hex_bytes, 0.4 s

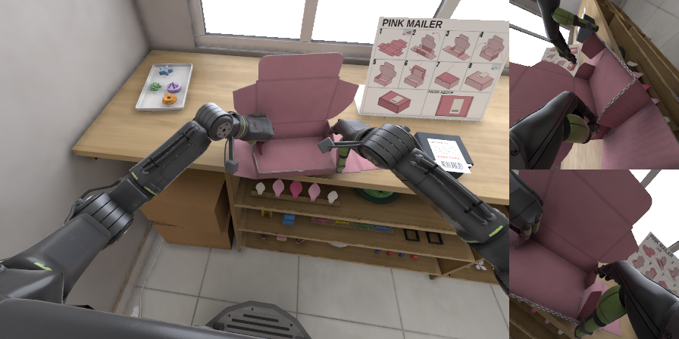R 222 485 435, 0 98 22, 0 -22 98, 96, tips 15 -12 123, 21 106 124, 4 106 125, -12 107 121, -28 104 102. L 12 523 499, -3 87 49, -98 7 -18, 0, tips 11 -42 124, 16 -54 126, 6 -45 63, -10 -43 56, -22 -42 51. Base. Head 8 53. Camera 1369, 0 80 60, 100 0 0

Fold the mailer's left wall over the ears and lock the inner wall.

8108D78AD7F9809802000800800800800800800800800800800800800800800800800800800800800800FFF800800800800800800800800800800800800800800800800800800800800
